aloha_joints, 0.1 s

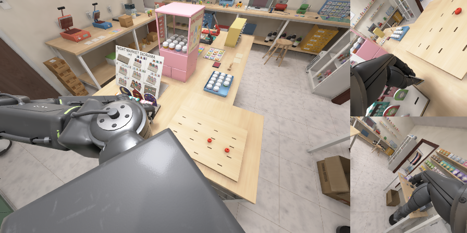R joints 11 103 15 123 78 -57 44, 479 -350 1312, 38 0 -92, 92 0 38, 81, tips 13 -10 103, 18 89 104, 3 90 105, -11 90 102, -24 88 86. L joints 89 142 -128 131 52 -25 15, 190 466 933, 1 0 -100, -98 -19 -1, 0, tips 13 -30 105, 21 -42 105, 5 -44 105, -9 -35 50, -18 -34 45. Torso joints 813. Base. Head 57 54. Camera 90 62 1474, 32 50 -80, 84 -55 0
[1.562, 2.477, -2.234, 2.293, 0.912, -0.438, 0.262, 0.00, 0.013, -0.030, 0.105, 0.021, -0.042, 0.105, 0.005, -0.044, 0.105, -0.009, -0.035, 0.050, -0.018, -0.034, 0.045, 0.197, 1.796, 0.267, 2.145, 1.359, -1.000, 0.763, 1.00, 0.013, -0.010, 0.103, 0.018, 0.089, 0.104, 0.003, 0.090, 0.105, -0.011, 0.090, 0.102, -0.024, 0.088, 0.086, 0.813, 0.000, 0.000, 0.000, 0.994, 0.935]

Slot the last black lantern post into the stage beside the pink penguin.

[1.675, 2.598, -2.253, 2.276, 0.639, -0.596, 0.648, 0.00, 0.015, -0.038, 0.103, 0.019, -0.038, 0.104, 0.005, -0.041, 0.104, -0.009, -0.036, 0.049, -0.018, -0.034, 0.045, 0.195, 1.798, 0.268, 2.144, 1.360, -0.998, 0.764, 1.00, 0.013, -0.010, 0.103, 0.018, 0.089, 0.104, 0.003, 0.090, 0.105, -0.011, 0.090, 0.102, -0.024, 0.088, 0.086, 0.813, 0.000, 0.000, 0.000, 0.991, 0.935]
